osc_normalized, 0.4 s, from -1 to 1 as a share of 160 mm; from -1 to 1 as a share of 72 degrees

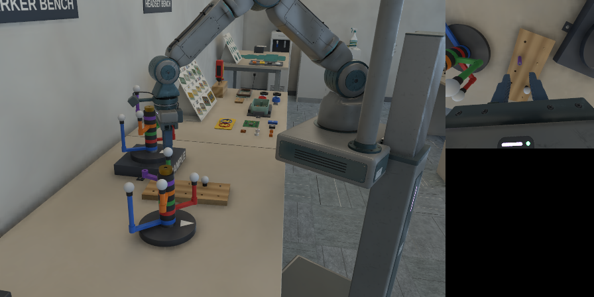R 375 479 166, -1 -1 -100, 84 -55 0, 33. Base. Camera -361 1142 563, 58 -72 -37, -77 -63 3

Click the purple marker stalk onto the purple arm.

[-0.001, -0.006, -0.364, 0.000, 0.000, 0.000, 0.40, 0.000, 0.000, 0.000]
